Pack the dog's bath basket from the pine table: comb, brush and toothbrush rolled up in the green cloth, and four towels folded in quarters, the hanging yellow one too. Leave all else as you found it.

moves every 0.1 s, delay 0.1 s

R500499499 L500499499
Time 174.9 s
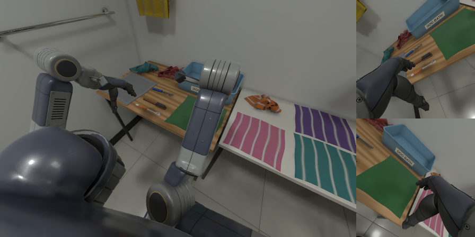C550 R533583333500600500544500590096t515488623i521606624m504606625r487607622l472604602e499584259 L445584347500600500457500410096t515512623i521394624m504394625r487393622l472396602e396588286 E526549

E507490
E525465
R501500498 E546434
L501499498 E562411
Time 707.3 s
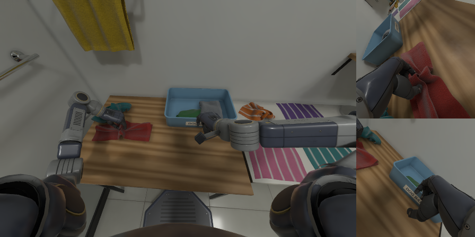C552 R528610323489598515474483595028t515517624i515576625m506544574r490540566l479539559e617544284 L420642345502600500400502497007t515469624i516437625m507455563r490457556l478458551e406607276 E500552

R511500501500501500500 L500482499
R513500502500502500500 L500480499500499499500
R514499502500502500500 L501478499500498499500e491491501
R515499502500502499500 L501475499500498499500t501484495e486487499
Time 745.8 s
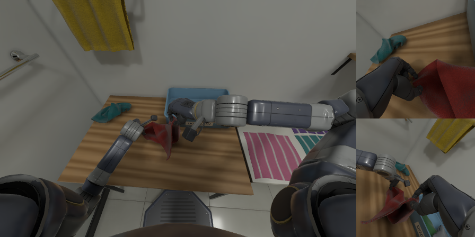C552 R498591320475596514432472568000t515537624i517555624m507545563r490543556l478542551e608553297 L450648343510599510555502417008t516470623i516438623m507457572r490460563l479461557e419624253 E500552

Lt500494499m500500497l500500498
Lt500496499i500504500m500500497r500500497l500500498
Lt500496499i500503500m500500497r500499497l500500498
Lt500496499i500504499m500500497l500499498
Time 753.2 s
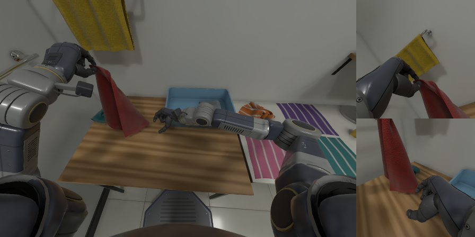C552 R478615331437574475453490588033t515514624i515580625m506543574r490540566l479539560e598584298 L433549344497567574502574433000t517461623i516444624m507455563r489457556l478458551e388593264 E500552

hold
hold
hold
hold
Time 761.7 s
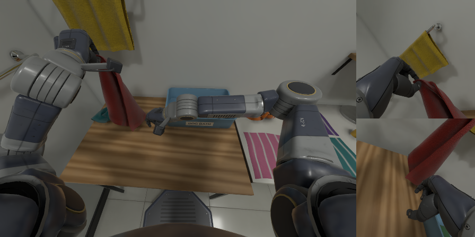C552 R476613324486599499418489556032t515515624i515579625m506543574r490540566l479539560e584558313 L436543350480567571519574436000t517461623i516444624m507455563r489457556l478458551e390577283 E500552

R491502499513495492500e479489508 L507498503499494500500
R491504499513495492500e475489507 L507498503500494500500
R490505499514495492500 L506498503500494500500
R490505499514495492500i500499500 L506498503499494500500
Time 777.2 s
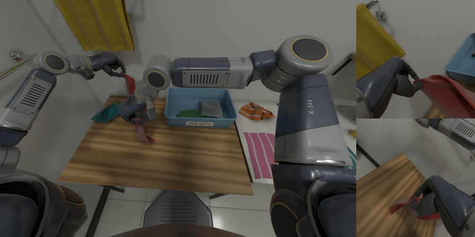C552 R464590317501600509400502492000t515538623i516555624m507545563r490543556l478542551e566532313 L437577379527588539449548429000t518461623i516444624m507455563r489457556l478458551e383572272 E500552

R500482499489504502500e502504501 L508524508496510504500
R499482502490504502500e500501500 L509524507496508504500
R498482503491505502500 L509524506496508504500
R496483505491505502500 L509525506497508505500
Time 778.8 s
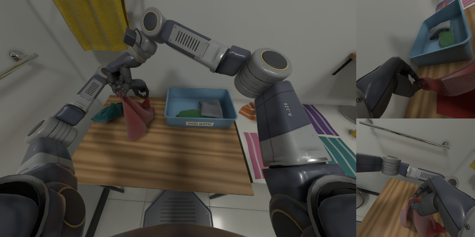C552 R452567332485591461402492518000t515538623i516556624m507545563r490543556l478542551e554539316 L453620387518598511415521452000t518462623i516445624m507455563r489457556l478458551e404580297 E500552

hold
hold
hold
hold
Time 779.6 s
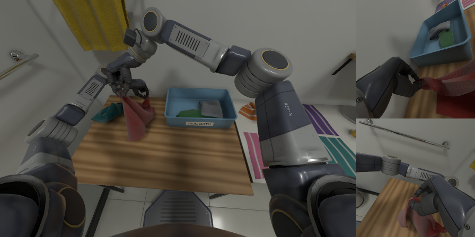C552 R452567332485591461402492518000t515538623i516556624m507545563r490543556l478542551e554539316 L453620387518598511415521452000t518462623i516445624m507455563r489457556l478458551e404580297 E500552

hold
hold
hold
hold
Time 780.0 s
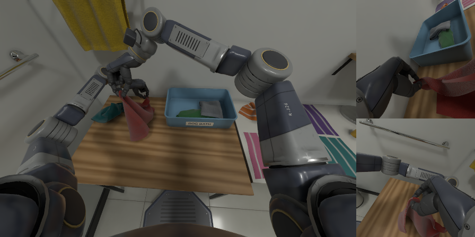C552 R452567332485591461402492518000t515538623i516556624m507545563r490543556l478542551e554539316 L453620387518598511415521452000t518462623i516445624m507455563r489457556l478458551e404580297 E500552

hold
hold
hold
hold
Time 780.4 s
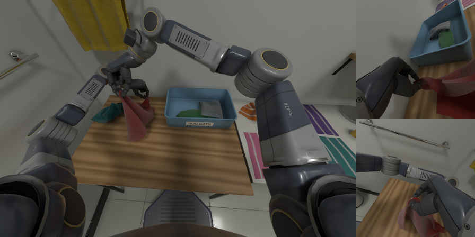C552 R452567332485591461402492518000t515538623i516556624m507545563r490543556l478542551e554539316 L453620387518598511415521452000t518462623i516445624m507455563r489457556l478458551e404580297 E500552

hold
hold
hold
hold
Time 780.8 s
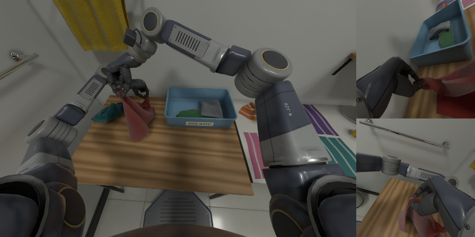C552 R452567332485591461402492518000t515538623i516556624m507545563r490543556l478542551e554539316 L453620387518598511415521452000t518462623i516445624m507455563r489457556l478458551e404580297 E500552

hold
hold
hold
hold
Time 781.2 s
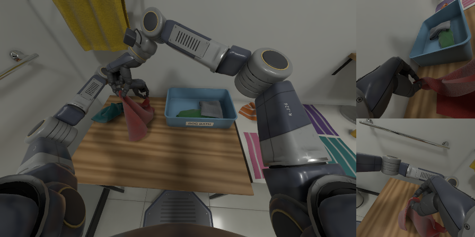C552 R452567332485591461402492518000t515538623i516556624m507545563r490543556l478542551e554539316 L453620387518598511415521452000t518462623i516445624m507455563r489457556l478458551e404580297 E500552

hold
hold
hold
hold
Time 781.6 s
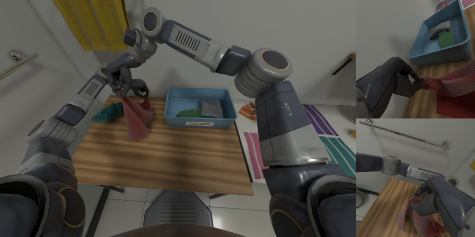C552 R452567332485591461402492518000t515538623i516556624m507545563r490543556l478542551e554539316 L453620387518598511415521452000t518462623i516445624m507455563r489457556l478458551e404580297 E500552

hold
hold
hold
hold
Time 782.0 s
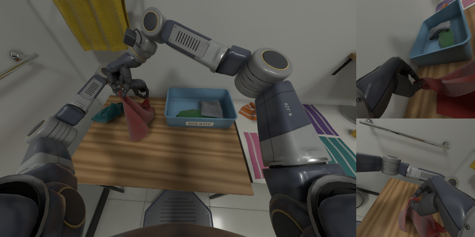C552 R452567332485591461402492518000t515538623i516556624m507545563r490543556l478542551e554539316 L453620387518598511415521452000t518462623i516445624m507455563r489457556l478458551e404580297 E500552

hold
hold
hold
hold
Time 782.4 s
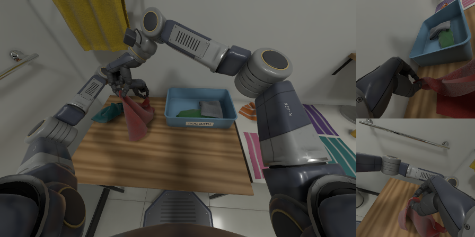C552 R452567332485591461402492518000t515538623i516556624m507545563r490543556l478542551e554539316 L453620387518598511415521452000t518462623i516445624m507455563r489457556l478458551e404580297 E500552

hold
hold
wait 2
R502499487501498500500 L493492495501498499500e493497495
R503500475502496499500 L486485490502496498500e485498487
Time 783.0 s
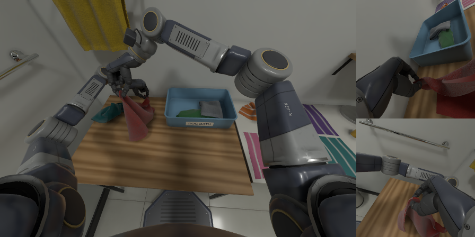C552 R452568332486591461402492518000t515538623i516556624m507545563r490543556l478542551e554539316 L452619387518598511415521451000t518461623i516445624m507455563r489457556l478458551e404580297 E500552

R503500470502496499500 L483482488502496497500e484499485
R504501471502496499500 L485483488502496497500
R505502473502496499500 L485483489502495497500
R505503475502497499500 L486482489501495497500
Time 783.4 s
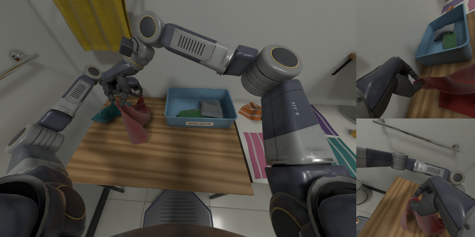C552 R453568320490593464401493512000t515538623i516556624m507545563r490543556l478542551e557537316 L445612383521596515420526447000t518461623i516445624m507455563r489457556l478458551e397580290 E500552

R505503475502496499500e505494498 L487482489501496497500
R505503475502496499500 L487481489502496497500
R505505476502496498500 L487479489502495498500
R505507476503496498500 L487477488502495498500
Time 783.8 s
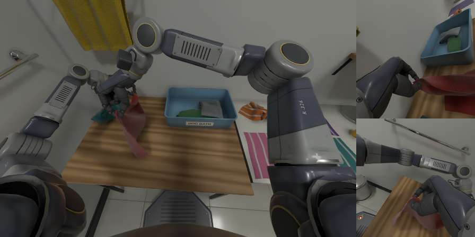C552 R455570309493594466400495506000t515538623i516556624m507545563r490543556l478542551e560535315 L439604379525595519425531442000t518461623i516445624m507455563r489457556l478458551e391580283 E500552

R506510475503496499500 L486475488503495497500e488493484
R506513475503496499500 L486474487503495497500e489493484
R507514477503496498500 L488475487502495498500
R507514480503496498500 L490478489502495498500
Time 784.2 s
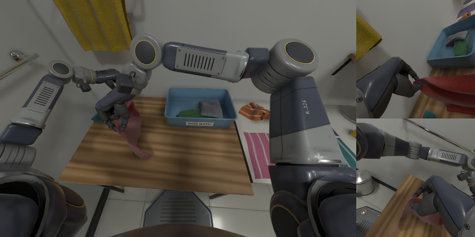C552 R457576299498595470400497500000t515538623i516555624m507545563r490543556l478542551e562534315 L432594374526593525431536437000t518461623i516444624m507455563r489457556l478458551e386578275 E500552

R508514485503496499500e502499499 L493484492502495497500
R508512490502497499500 L496489494502496497500
R510510496501499498500 L502495498501499499500
R512508500501501497500 L508500501500501501500
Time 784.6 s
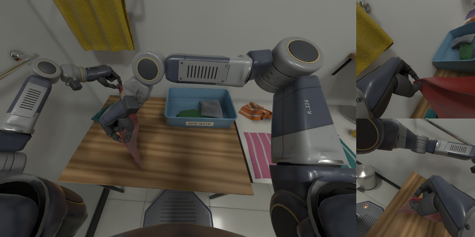C552 R461581294501597474400500495000t515538623i516555624m507545563r490543556l478542551e563533314 L429587371528591529437541434000t518461623i516444624m507455563r489457556l478458551e384578270 E500552

R515507502500502497500 L514503504499502501500
R517506503500502497500 L518505505499502501500
R517507504500502497500 L519506505499502502500e505498512
R517507504500502497500 L520507505499503502500e505496512
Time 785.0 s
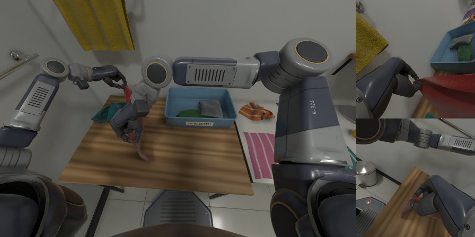C552 R467584295505596474400505497000t515538623i516555624m507545563r490543556l478542551e567533314 L435589373527592527434539435000t518461623i516444624m507455563r489457556l478458551e385578273 E500552

R517508504500503497500 L519507505499503501500
R517509504500503498500 L518508505499503502500
R517510505500503499500e515501496 L518510505498502502500
R518511505500503498500 L518511505498502502500
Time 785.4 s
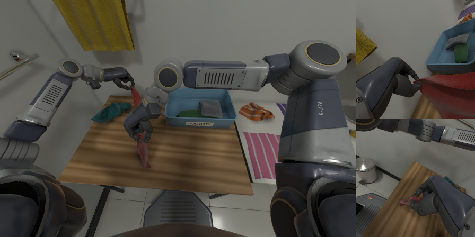C552 R474589298507596473400508502000t515538623i516555624m507545563r490543556l478542551e573534313 L443593376526594524430535437000t518461623i516444624m507455563r489457556l478458551e387577278 E500552

R518511505500503498500 L519512504499503502500
R518511504500503498500 L519513504499503502500
R518512505500503498500 L519515505498503502500e509499513
R518513506500503498500 L520516506498502503500
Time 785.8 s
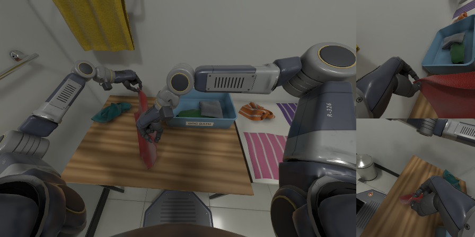C552 R482594300509596473401511506000t515538623i516555624m507545563r490543556l478542551e580534311 L451599378524595520427532439000t518461623i516444624m507455563r489457556l478458551e391578283 E500552

R519514506500503498500 L520517505499502503500
R518513505500503499500e513504495 L519517504499503502500
R511508503 L512510502
hold
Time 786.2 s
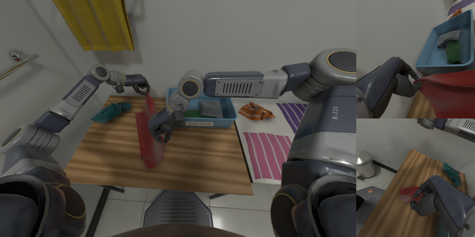C552 R489600303510596472401513511000t515538623i516555624m507545563r490543556l478542551e586536309 L459607381522596517424528442000t518461623i516445624m507455563r489457556l478458551e395578289 E500552

L500499499
R500499498
hold
hold
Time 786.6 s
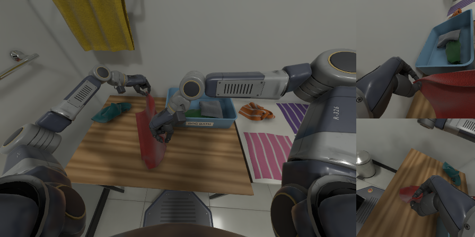C552 R489600303510596472401513511000t515538623i516555624m507545563r490543556l478542551e587536308 L459607381522596517424528442000t518461623i516445624m507455563r489457556l478458551e396579289 E500552

hold
hold
hold
hold
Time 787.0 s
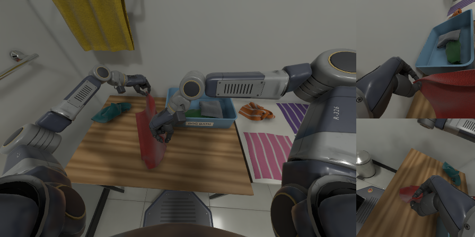C552 R489600303510596472401513511000t515538623i516555624m507545563r490543556l478542551e587536308 L459607381522596517424528442000t518461623i516445624m507455563r489457556l478458551e395579289 E500552

hold
hold
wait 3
R500500501500501500500 L500513500499500501500
R499500504 L499526502498500502500
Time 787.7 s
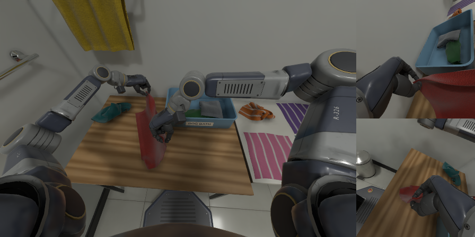C552 R489600303510596472401513511000t515538623i516555624m507545563r490543556l478542551e587536308 L459608381522596517424528442000t518461623i516445624m507455563r489457556l478458551e395579289 E500552

R499499505500501500500 L499530503
R499499505 L499528502499500502500e506508502
R498499504500501500500 L499525501499500502500e505505503
R498500504501502500500 L499520501499500502500
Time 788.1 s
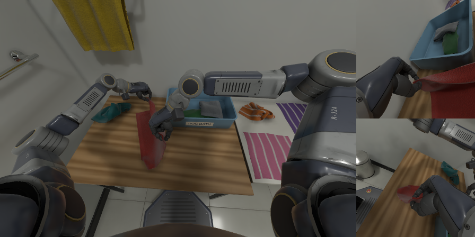C552 R488600306509596472402513512000t515538623i516555624m507545563r490543556l478542551e586537309 L458621382519597515423524441000t518461623i516445624m507455563r489457556l478458551e398583290 E500552

R499500505 L500515501499500502500
R499499505500501500500 L501510500499500502500
R498499505499502500500 L501505499t498493498
R498499505 L500502499i501508498
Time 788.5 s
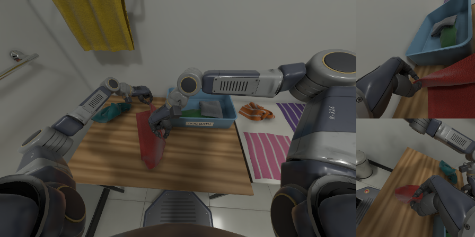C552 R487600308509596472402513515000t515538623i516555624m507545563r490543556l478542551e585537309 L458627383517598513422521441000t518462623i516445624m507455563r489457556l478458551e400585291 E500552

R498499505500502500500 L500501499t498497499i501504499m500500502r500501502l500501501
R498499505500502500500 L500501499t497504500i499497500m500501504r500502507l501502505
R498499506500503500500 Lt497511501i499488501m499501509r500502506l500501506
R498499506 L501500499t497508501i499492501m499501506l501501507
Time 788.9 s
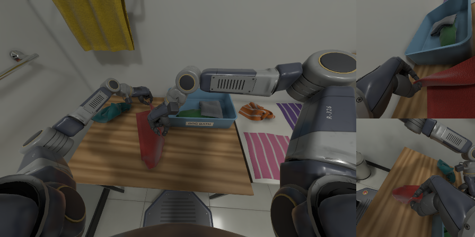C552 R486600311508595471402513518000t515538623i516555624m507545563r490543556l478542551e584538310 L457628383517598513422521441000t517464623i516443624m507456566r490459560l478460554e400586291 E500552

R498498507499502500500e497499501 Lt499513501i499487501m500500503r500500502
R497498507499503501500 L500499499t500504500i500496500m500500502r500500502l501501503
R496497509500504501500 L497495498499497499500t500507500i500493500m500500502r500500502
R496497510500505502500 L493490497497494498500t500502500i500498500m500500502r500500502
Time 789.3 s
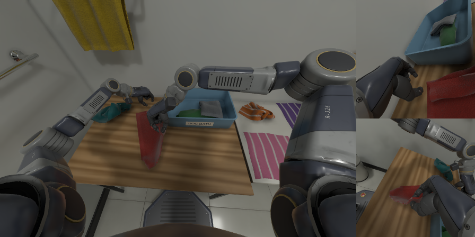C552 R484599315506595470403513522000t515538623i516555624m507545563r490543556l478542551e583537310 L457628383517598513423521440016t515475624i515431625m506457572r490460564l479461560e400586290 E500552

R495496512500507503500 L488484494496493497500t500504500i500496500m500500502r500500502
R495495513500507503500 L483479492497493497500t500503500
R494494514500506502500 L479477490497493497500e486489489
R493494514500506502500 L477477489497493497500t500502500i499499500e485488488
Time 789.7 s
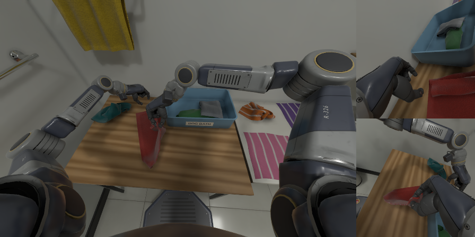C552 R482597321500595469405510531000t514538623i516555624m507545563r490543556l478542551e582538311 L451621380520597510431521431022t515479624i515427625m506457574r490460566l479461560e396584287 E500552

R493494514500507503500 L477481488497494497500
R493493513500507503500e496498501 L478485487496493496500i500499500
R493492513500506503500e495497501 L478489485495491495500
R493493512500506503500 L478494483494489493500
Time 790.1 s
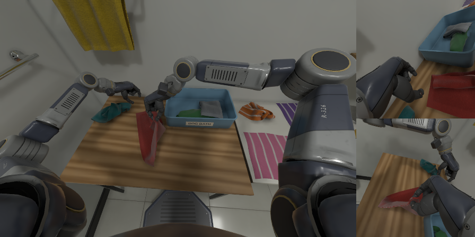C552 R478595327493595469409506540000t514538623i516555624m507545563r490543556l478542551e581537311 L441613375524597507440521423024t515480624i515426625m506457574r490460566l479461560e390580280 E500552

R493492511500506503500 L477496480493488492500
R492491511500507503500 L475497477493487492500
R492491512500507504500 L474497474493487492500e489503469
R493490511500506504500 L475497472493488492500t500501500e490501468
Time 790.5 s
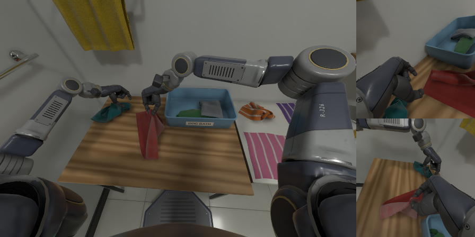C552 R474591333486594470413503549000t514538623i516555624m507545563r490543556l478542551e579536312 L430612366535594503458519411024t515480624i515426625m506457574r490460566l479461560e385582269 E500552

R493489510500506503500 L478498471493488492500
R492489509500507503500 L480499471493488492500i500499500
R492490508500507503500 L483499472493488492500
R493489507500506503500 L487499474494488492500
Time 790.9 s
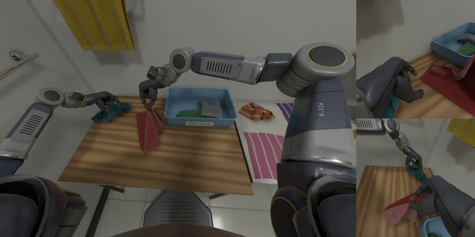C552 R470587338478593471418499557000t514538623i516556624m507545563r490543556l478542551e577535312 L421611354546589502478513403025t515481624i515425625m506457574r490460566l479461560e381584254 E500552

R493488505501506504500 L490500475495490492500e500505471
R492488503501506504500 L493502475497492492500e503507471
R492488502501506503500 L494504475498492492500
R492487503501506503500 L494506475498492492500t501501500
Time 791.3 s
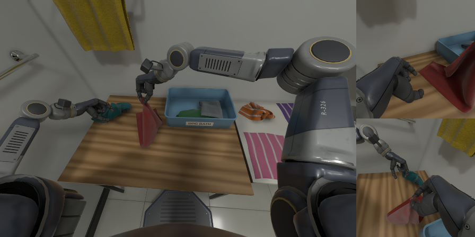C552 R466582340471592474424494564000t513539622i516556624m507545563r490543556l478542551e575532312 L417612343557582504494509401025t515481624i515425625m506457574r490460566l479461560e382587240 E500552

R493486503501505503500 L494508476498492492500
R493486502500505503500e496498500 L495510476499493492500t500501500
R493485501500506503500t503508498e496502502 L497511476499493492500
R493485501501506503500e496503502 L499509479499494493500i500499500
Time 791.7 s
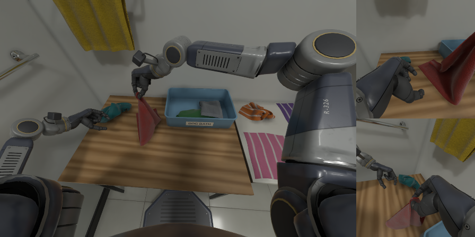C552 R462576342465591477429491570000t513539622i516556624m507545563r490543556l478542551e574529311 L415616333566575510507507401026t515482624i515425625m506457574r490460566l479461560e387594227 E500552

R495489500501504502500e497502502 L503501489502498496500e531541501
R497493499501502501500e497502501 L502499493502499498500e554567525
R498494500500502501500e498501501 L498509489497496496500e564564532
R499494499500502501500e498501501 L497514486495495496500e547537520
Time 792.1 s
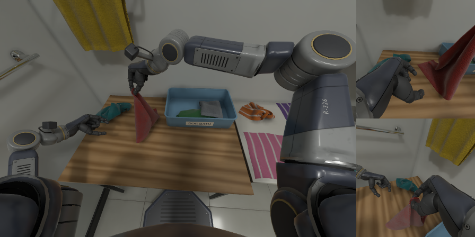C552 R459572343462590480434488574000t513539623i516556624m507545563r490543556l478542551e573530312 L415617328570570515513507401027t515482624i515424625m506457574r490460566l479461560e403612226 E500552

R498494499501502501500e498501501 L499510488497496497500e526516506
R498495498501502501500e498501501 L500504491499497498500e513507500
R499496498 L500501495e505503500
L501500498
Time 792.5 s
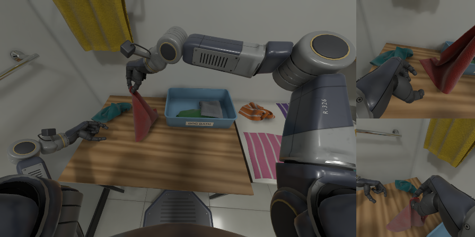C552 R458570343460590482436487576000t513539623i516556624m507545563r490543556l478542551e572530312 L414621324572567516520503402027t515482624i515424625m506457574r490460566l479461560e418623231 E500552

hold
hold
hold
hold
